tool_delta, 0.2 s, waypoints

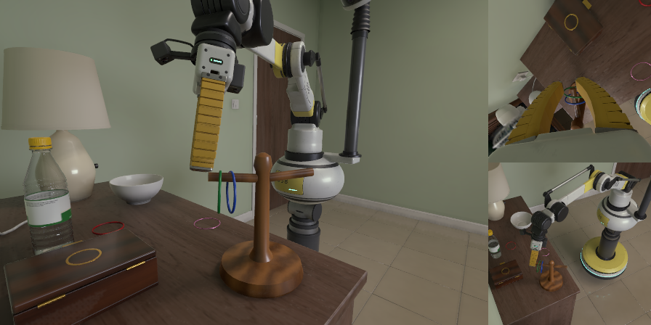R -63 73 360, -10 96 -26, -24 23 94, 26. Camera 253, 0 18 98, 100 -1 0

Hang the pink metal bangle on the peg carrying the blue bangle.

R495503512500500500499
